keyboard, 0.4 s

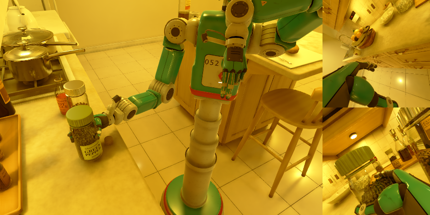R -188 376 392, -3 0 -100, -100 -7 3, 54, tips 12 -4 81, 14 62 83, 3 57 84, -8 58 81, -17 63 70. L 155 256 441, 0 100 1, 17 -1 98, 63, tips 10 8 81, 16 -69 82, 4 -70 83, -7 -26 44, -14 -26 40. Camera 463, 1 59 81, 100 -2 0

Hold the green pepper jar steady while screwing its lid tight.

R> a17 f12 w1 e3 x4 thumb 2 -36 3 index 0 22 0 middle -1 20 5 ring -1 8 1 little -1 4 -1 L> w1 q36
